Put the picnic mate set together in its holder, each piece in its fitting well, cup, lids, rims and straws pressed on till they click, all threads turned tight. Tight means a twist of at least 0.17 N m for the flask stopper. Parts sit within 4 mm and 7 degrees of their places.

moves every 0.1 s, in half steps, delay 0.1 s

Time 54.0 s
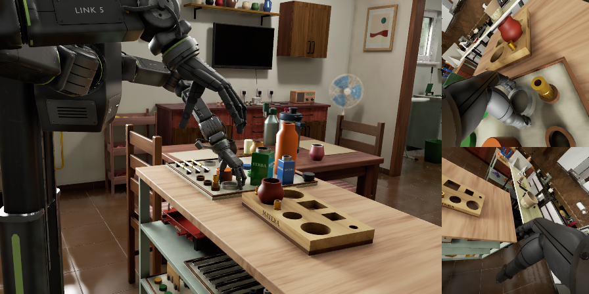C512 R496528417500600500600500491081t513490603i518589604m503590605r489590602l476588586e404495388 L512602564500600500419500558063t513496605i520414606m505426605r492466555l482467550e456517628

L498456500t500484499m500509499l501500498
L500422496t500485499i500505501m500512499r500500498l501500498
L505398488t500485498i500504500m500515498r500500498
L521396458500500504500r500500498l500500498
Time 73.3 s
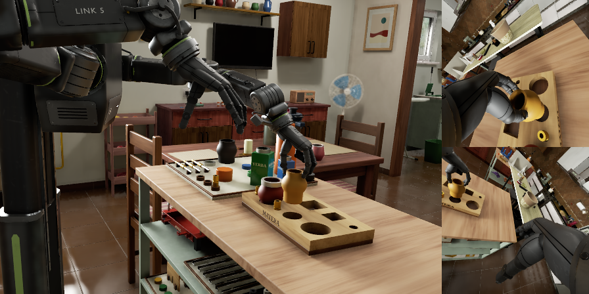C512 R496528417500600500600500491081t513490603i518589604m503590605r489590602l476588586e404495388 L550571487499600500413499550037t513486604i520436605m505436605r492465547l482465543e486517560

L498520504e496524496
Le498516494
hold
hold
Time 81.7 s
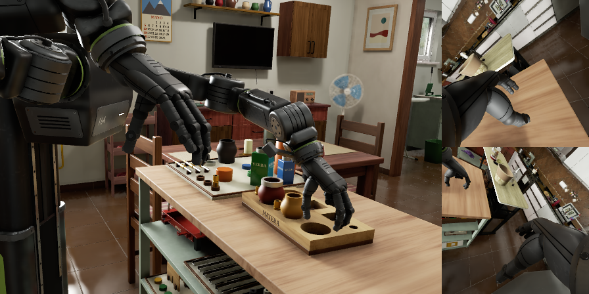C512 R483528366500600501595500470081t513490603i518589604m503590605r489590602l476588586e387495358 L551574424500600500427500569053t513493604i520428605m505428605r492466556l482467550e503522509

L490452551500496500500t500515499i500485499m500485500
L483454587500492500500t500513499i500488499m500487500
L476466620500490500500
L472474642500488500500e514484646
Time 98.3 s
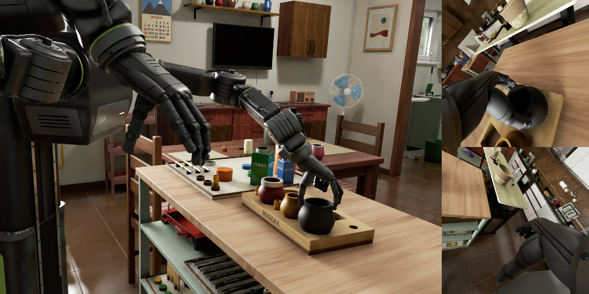C512 R483528366500600500595500470081t513490603i518589604m503590605r489590602l476588586e387495358 L561582469500600500402500518064t513499604i520423605m505422605r491465547l482465543e506520541

L499454508t499505500i500495500m500496500r500501503l500502504
L499434534r500501506l500501503
L501426568l501502503
L502430604l501501503e482460593
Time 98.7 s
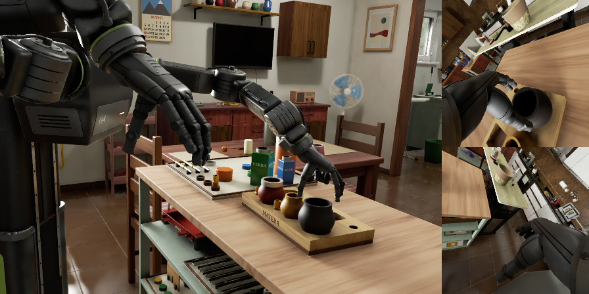C512 R483529366500600501595500470081t513490603i518589604m503590605r489590602l476588586e387495358 L561574472500600500402500519074t512504604i520417605m505418605r491467552l482467546e506516545

L504438631r500499503e471464612
L504448649r500500502e460464621
L502456655l500500501
L503458657l500500501
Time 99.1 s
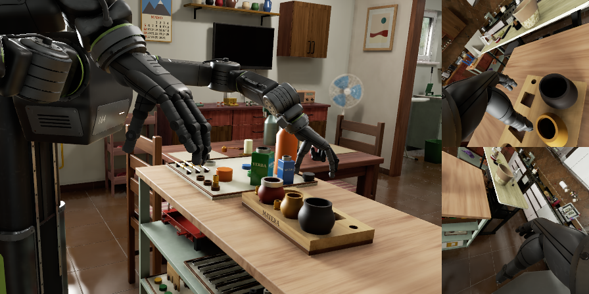C512 R483528366500600501595500470081t513490603i518589604m503590605r489590602l476588586e387495358 L562566493501600500402500519074t512504604i520417605m505418605r492466555l482468549e501511563

L501460657
L503460657
L503464659e430486593
L503464659500498500500e431486583
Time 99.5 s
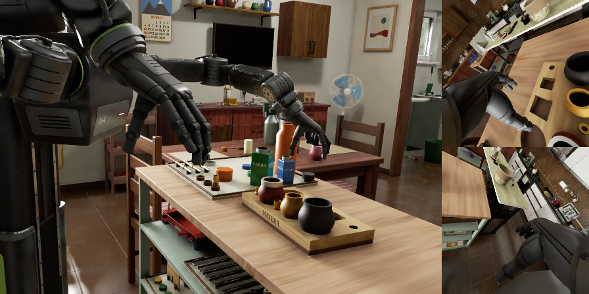C512 R483528366500600501595500470081t513490603i518589604m503590605r489590602l476588586e387495358 L563560513500600500402500519074t512504604i520417605m505418605r492467555l482468549e494509575

L503464659e430486575
L503464659e430488567
L503464659e433492559
L503466659e440496549
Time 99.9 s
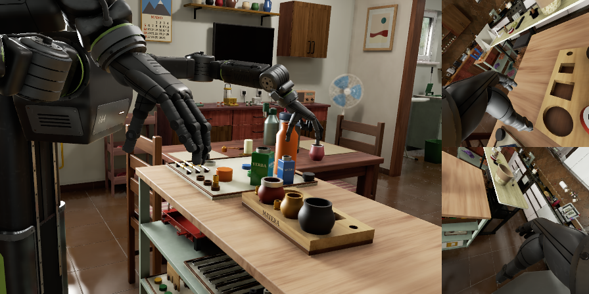C512 R483528366500600500595500470081t513490603i518589604m503590605r489590602l476588586e387494358 L564555537500600500402500518074t512504604i520417605m505418605r492467555l482468549e483507588

L503466657e444498542
L503466659e451496534
L503466659
L503468659500498500500
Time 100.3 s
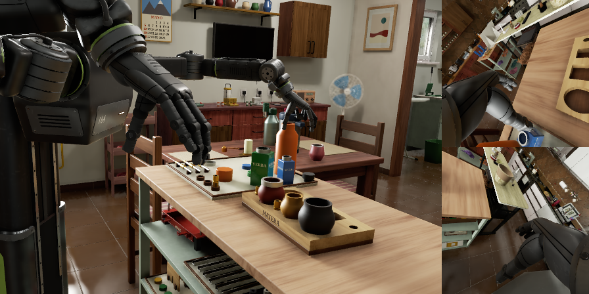C512 R483528366500600500595500470081t513490603i518589604m503590605r489590602l476588586e387495358 L565549564500600500402500518074t512504604i520417605m505418605r492467555l482468549e472506596

L503468659
L503470659
L501472659
L502476655
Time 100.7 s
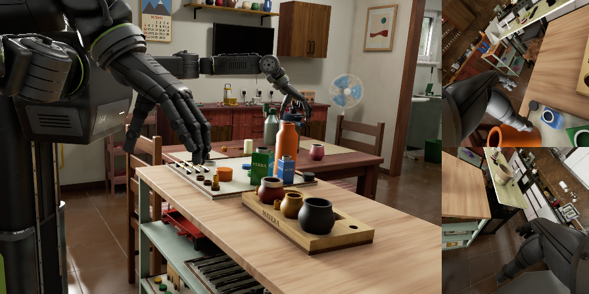C512 R483528366500600500595500470081t513490603i518589604m503590605r489590602l476588586e387495358 L566545588500600499402500517074t512504604i520417605m505418605r492467555l482468549e469506598

L500482644
L501498616
L501516584
L500522550
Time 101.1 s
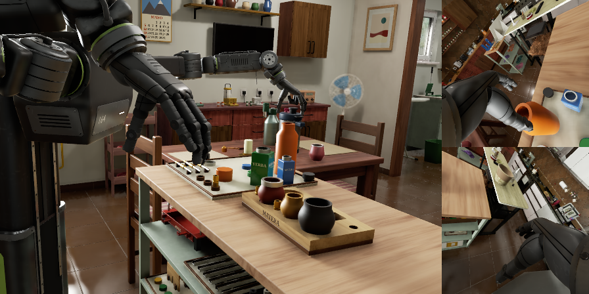C512 R483528366500600500595500470081t513490603i518589604m503590605r489590602l476588586e387495358 L567544608500600499402500518074t512504604i520417605m505418605r492467555l482468549e473507596

L500518528
hold
L498504506
hold
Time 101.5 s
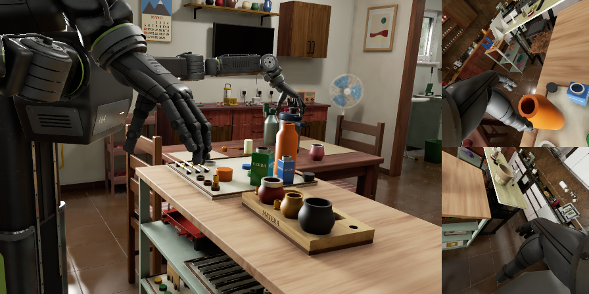C512 R483528366500600500595500470081t513490603i518589604m503590605r489590602l476588586e387495358 L567546611500600499402500517074t512504604i520417605m505418605r492467555l482468549e474507595

hold
L498498500
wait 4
L496498498
L496498496
hold
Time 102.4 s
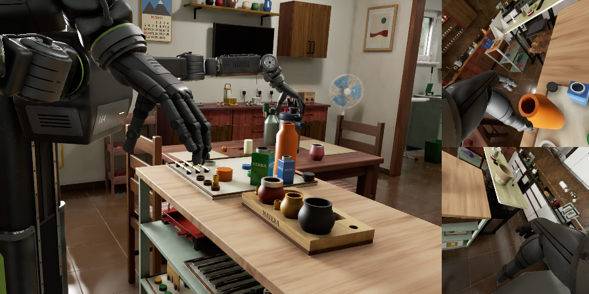C512 R483528366500600500595500470081t513490603i518589604m503590605r489590602l476588586e387495358 L567546612500600500402500517074t512504604i520417605m505418605r492467555l482468549e474507595

hold
hold
L498516500t500497500i500502500m500503500
Re502498500 L496534498t500495500i500505500m500505500e498504502
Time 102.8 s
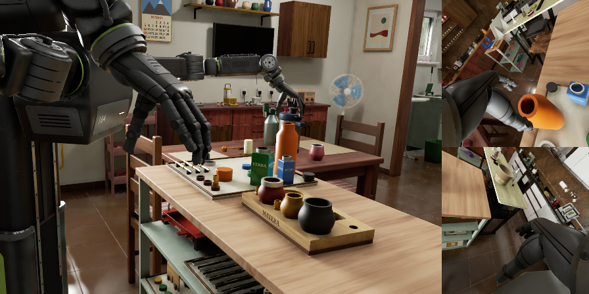C512 R483528366500600500595500470081t513490603i518589604m503590605r489590602l476588586e387495358 L567546611500600500402500517074t512504604i520417605m505418605r492467555l482468549e474507595

L496548498t500495500m500505500
L496550500500498500500t500495500i500504500m500505500
L496542500t500495500i500504500m500505500
L498530500t500495500i500504500m500505500
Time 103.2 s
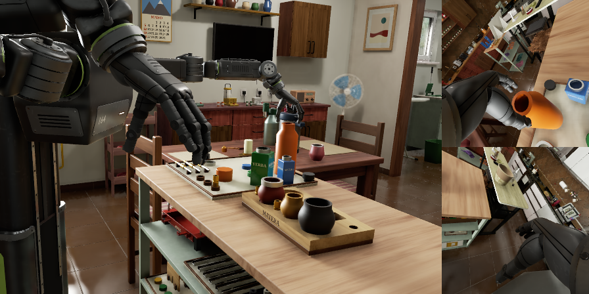C512 R483528366500600500595500470081t513490603i518589604m503590605r489590602l476588586e387494358 L567554611500600500401500517061t512498605i520423605m505424605r492467555l482468549e473509595

L498516498500500500500t500495500i500504500m500505500
L498508498t500495500i500504500m500505500
L498502498500502500500t500496500i500505500m500505500
Lt500496500i500505500m500505500
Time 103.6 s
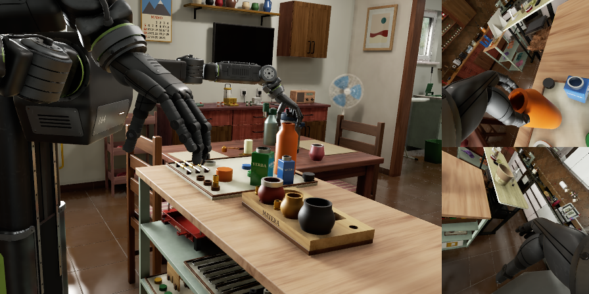C512 R483528366500600500595500470081t513490603i518589604m503590605r489590602l476588586e387494358 L567556611500600500401500517051t512493605i520428605m505430605r492467555l482468549e473510595

Lt500496500i500505500m501500500
L496498500500502500500t500501500i500505500m500499500
Lt500501500i500505500
L496498500500502500500t501490499m500506499r500500499
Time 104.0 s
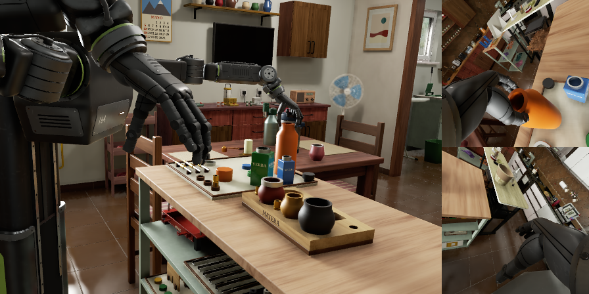C512 R483528366500600500595500470081t513490603i518589604m503590605r489590602l476588586e387494358 L567557611500600500402500518048t512492605i520433606m505430605r492467555l482468549e474510595

L498498500500502500500t502476497i499509499m500512498r500500498l501499498
Lt503467492i498513497m500516496
L498498500500502500500i498514497m500514496r500500497
Lt502469492i498516497m500516496l500500498
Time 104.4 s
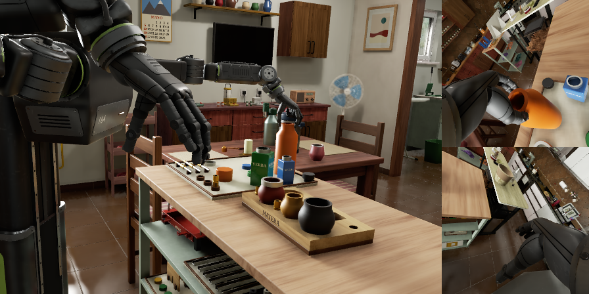C512 R483528366500600500595500470081t513490603i518589604m503590605r489590602l476588586e387494358 L567557611500600500402500519043t513489605i520433605m505432605r492466554l483467548e474510595

L498498500500504500500r500500498
L498494500r500500498l500500498
L498476500
L498452500r500500498l500499498
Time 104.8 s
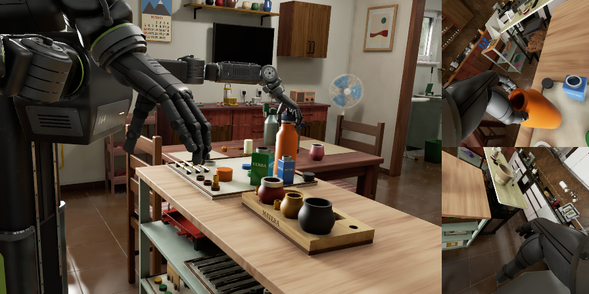C512 R483528366500600500595500470081t513490603i518589604m503590605r489590602l476588586e387494358 L567556611499600500402499520043t512489605i520433605m505432605r492467551l482467546e474510595

L496414498
L494380496r500499498l500499498
L493354487
L494344475
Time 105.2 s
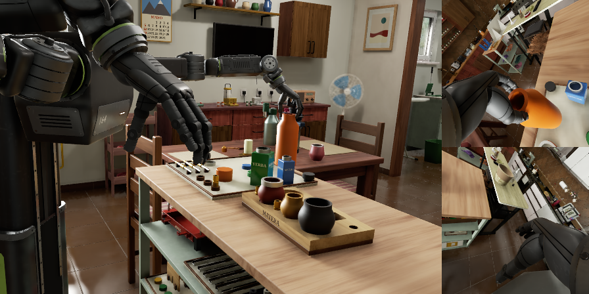C512 R483528366500600500595500470081t513490603i518589604m503590605r489590602l476588586e387494358 L567542611499600500402500521043t512489605i520433605m505432605r492466549l482466544e475505595

L492352449502502498500
L488372419500504500500r500499499l500499499e490456499
L483408386500506500500e477470510
L479446364500508500500
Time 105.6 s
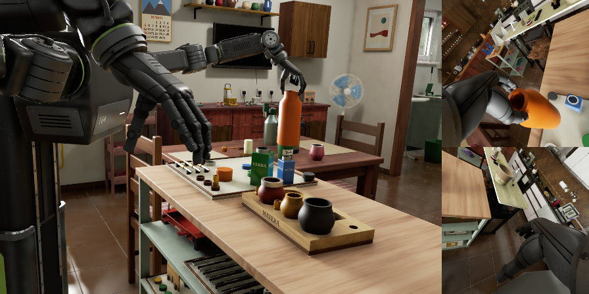C512 R483528366500600500595500470081t513490603i518589604m503590605r489590602l476588586e387494358 L566522601500600500402500522043t512489605i520434605m505432605r492465548l482465543e474499595

L478482350500508500500
L478508344500508500500t503469491r500499499
L479526340498508500500
L479536342498508500500
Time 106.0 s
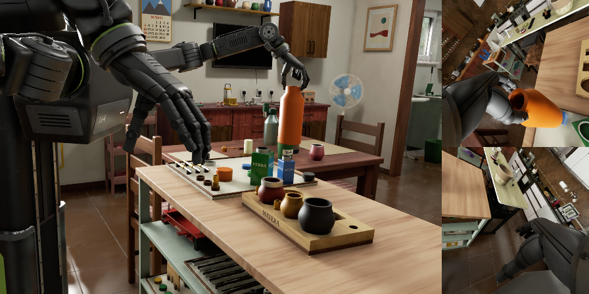C512 R483528366500600500595500470081t513490603i518589604m503590605r489590602l476588586e387494358 L563521579500600501403500526043t512488605i520433605m505432605r492464547l482465542e471499597

L477544342498508500500e508506495
L476548344498510500500e517504489
L476552346e528504482
L478556348498508500500e532504478
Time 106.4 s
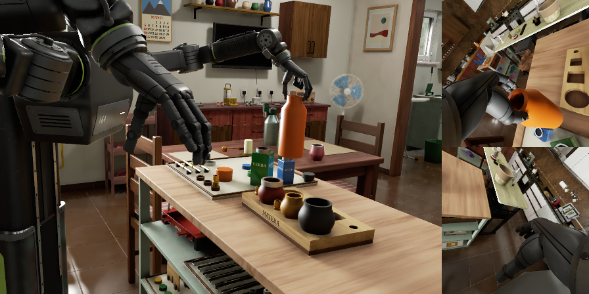C512 R483528366500600500595500470081t513490603i518589604m503590605r489590602l476588586e387494358 L561527558500600501404500529043t512488604i520433605m505432605r492464547l482465542e472500596

L480560356498508500500e538504473
L482564370498508500500
L486566403
L489564437
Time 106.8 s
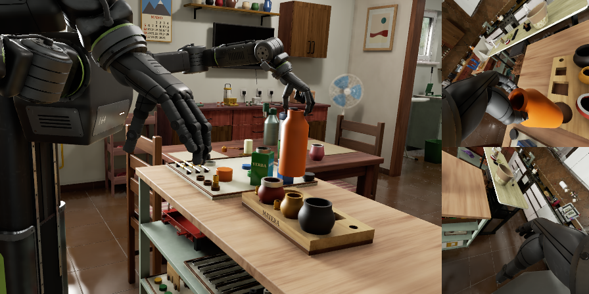C512 R483528366500600500595500470081t513490603i518589604m503590605r489590602l476588586e387494358 L558537537500600501405500533043t512488604i520433605m505432605r492464547l482465542e477500592

L490548469498502500500
L493530487
hold
L496504500
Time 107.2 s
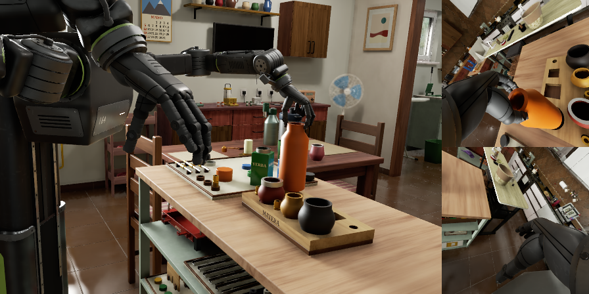C512 R483528366500600500595500470081t513490603i518589604m503590605r489590602l476588586e387494358 L557545531500600500406500534043t512488604i520433605m505432605r492464547l482465542e480503590

hold
L498498500500502500500
hold
hold
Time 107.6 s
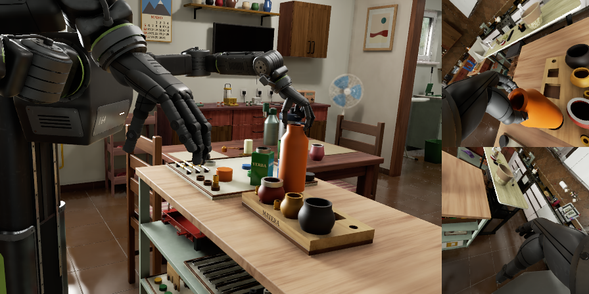C512 R483528366500600500595500470081t513490603i518589604m503590605r489590602l476588586e387494358 L557545531500600500406500534043t512488604i520433605m505432605r492464547l482465542e480503591

hold
hold
L496498500
L496502502
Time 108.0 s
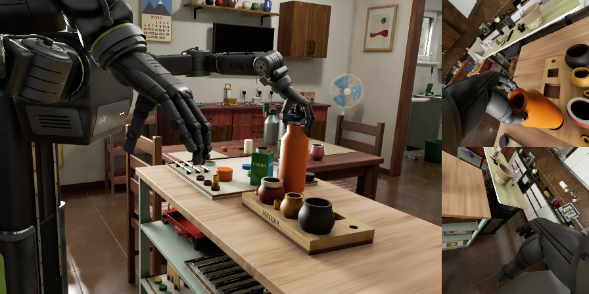C512 R483528366500600500595500470081t513490603i518589604m503590605r489590602l476588586e387494358 L557545531500600500406500535043t512488604i520433605m505432605r492464547l482465542e480503590

L496508502t504470492i498517497
L496510502
L496510502502500498500
L496510502
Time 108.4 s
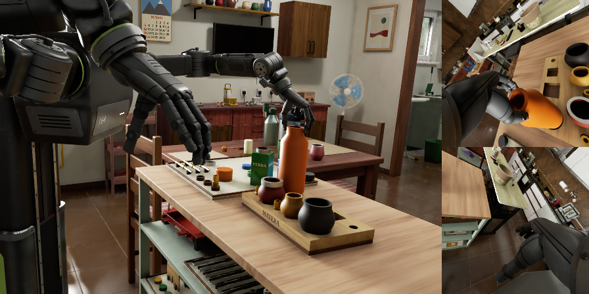C512 R483528366500600500595500470081t513490603i518589604m503590605r489590602l476588586e387494358 L557547531500600500406500535043t513488605i521433605m505433605r492464547l482465542e480504591

L496508500
L496508500500500500500
L498506500
L498506500
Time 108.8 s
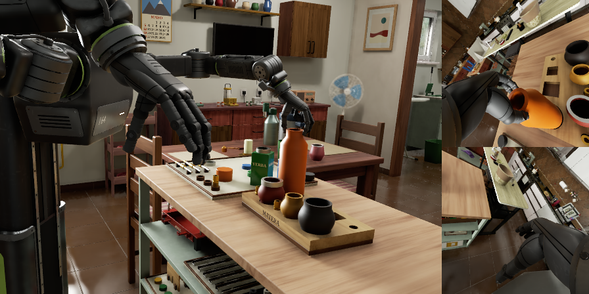C512 R483528366500600500595500470081t513490603i518589604m503590605r489590602l476588586e387494358 L557549531500600501406500535043t513489605i520433605m505433605r492464547l482465542e480505591

L498506500
L496506502
L496510502
L498512502
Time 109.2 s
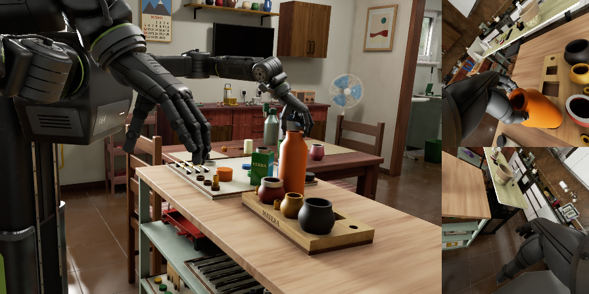C512 R483528366500600500595500470081t513490603i518589604m503590605r489590602l476588586e387494358 L557551531500600501406500535043t514489605i520433605m505433605r492464547l482465542e480505591

L498510500
L498510500
L496510500t501469492
L496512500
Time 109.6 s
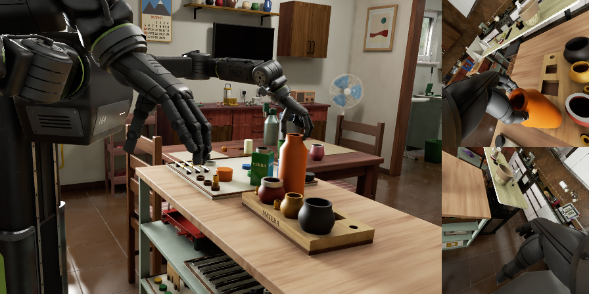C512 R483528366500600500595500470081t513490603i518589604m503590605r489590602l476588586e387494358 L557553531500600501406500535043t514489605i520433605m505433605r492464547l482465542e480506591

L496512500
L498510500
L498508500
L498506500
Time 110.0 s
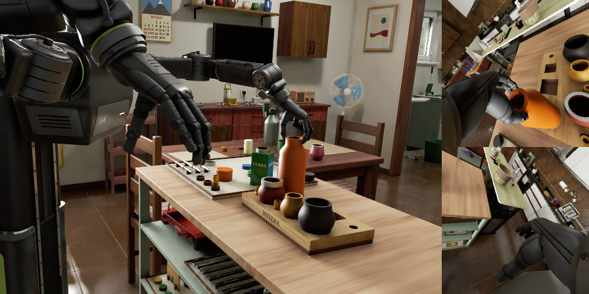C512 R483528366500600500595500470081t513490603i518589604m503590605r489590602l476588586e387494358 L557555531500600501406500535043t512489605i521434605m505433605r492464547l482465542e480507591

hold
hold
hold
L498502502t501484497i499508499m500508498
Lt501500500i500501500m500501500
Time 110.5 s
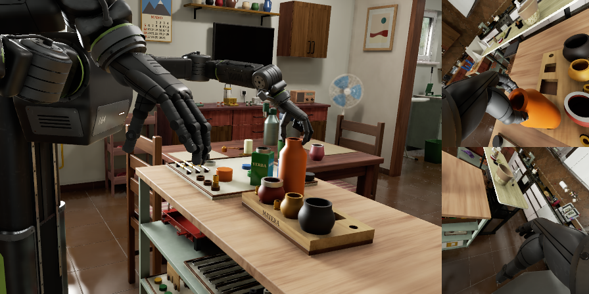C512 R483528366500600500595500470081t513490603i518589604m503590605r489590602l476588586e387494358 L557556531500600501406500535044t512489604i521433605m505432605r492464547l482465542e480507591

L498502502500502500500t500501500i500499500m500499500
Lt500501500i500498500m500499500
Lt500501500i500498500m500498500
L498498502500502500500t500502500i500498500m500498500
L496480502t500508500i499492500m500492500r500501503l500501503
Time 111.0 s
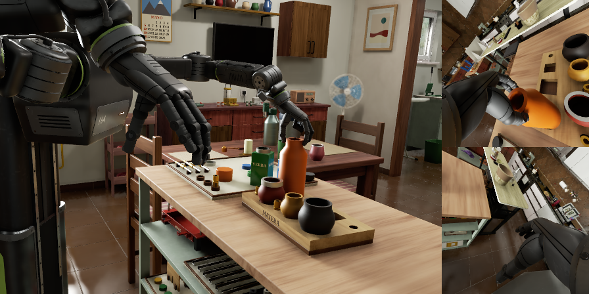C512 R483528366500600500595500470081t513490603i518589604m503590605r489590602l476588586e387494358 L557556531500600501406500535048t512491604i521430605m505430605r492464547l482465542e480507591

L496460506500500500500t500512500i499486500m500485500l500501502
L496450526500488500500t500515499i499484499m500482499r500502506l501502505e487478509
L494454552500476500500t500514499i500488499m500487500l500501502
L492476580500462500500i500493499m500494500r500500503l501502503
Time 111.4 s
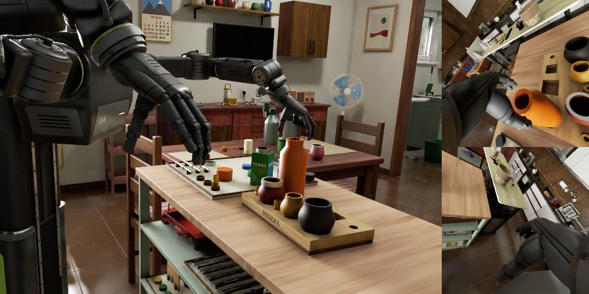C512 R483528366500600500595500470081t513490603i518589604m503590605r489590602l476588586e387494358 L557551533500600501406500533077t512504604i520415605m505414605r492466551l482466546e479506591

L490498600500454500500r500500503l500501502
L491520612500450500500r500500502l501501502
L491530616500448500500
L491534618500446500500r500500501l500500501
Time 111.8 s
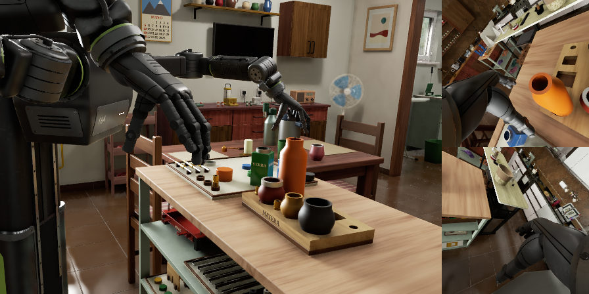C512 R483528366500600500595500470081t513490603i518589604m503590605r489590602l476588586e387495358 L556551547500600500401500511080t512511603i520412605m505410605r492466555l482468548e473505595

L491536616500446500500
L489538617500446500500
L489538615500446500500l500499501
L489538615502446500500
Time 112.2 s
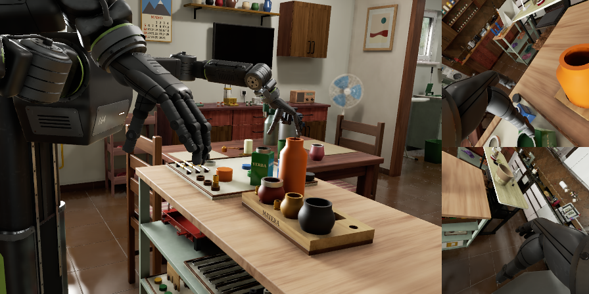C512 R483528366500600500595500470081t513490603i518589604m503590605r489590602l476588586e387495358 L555556565500600500401500483080t512511603i520412605m505410605r492466555l482468549e467507599

L491540618502446500500
L491540616502446500500e485504509
L491542616500446500500e489502507
L489542615500446500500
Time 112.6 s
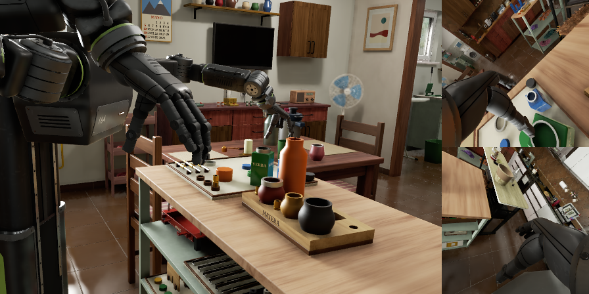C512 R483528366500600500595500470081t513490603i518589604m503590605r489590602l476588586e387495358 L554563582499600500410499456080t512511603i520412605m505410605r492466555l482467550e463509601

L489542615500446500500
L489542615502446500500
L491544616502446498500
L491546616502446498500
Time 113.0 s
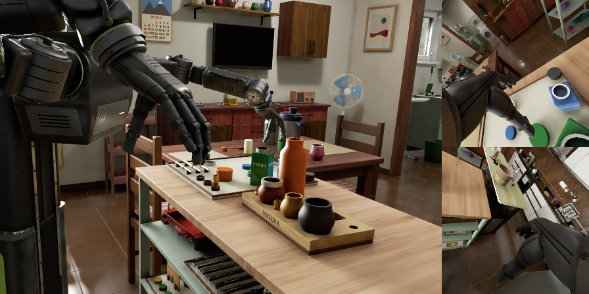C512 R483528366500600500595500470081t513490603i518589604m503590605r489590602l476588586e387494358 L552569600499600499426499432080t512511603i520412605m505410605r492466555l482467550e462510602

L491548616502446498500
L489550615500446500500
L489554613500446500500
L489560609500448500500
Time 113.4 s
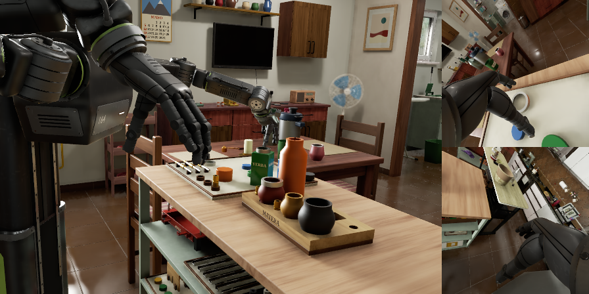C512 R483528366500600500595500470081t513490603i518589604m503590605r489590602l476588586e387494358 L551577618500600499448499414080t512511603i520412605m505410605r492466555l482467550e465512600

L490568602502450500500e557532462
L492572578502462500500e555534460
L496570550502476498500
L498554526502488498500
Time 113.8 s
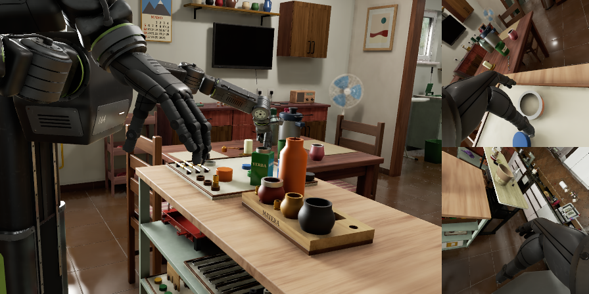C512 R483528366500600500595500470081t513490603i518589604m503590605r489590602l476588586e387494358 L550588632499600499471499404080t512511603i520412605m505410605r492466555l482467550e472516596

L499534510
L498518504
hold
hold
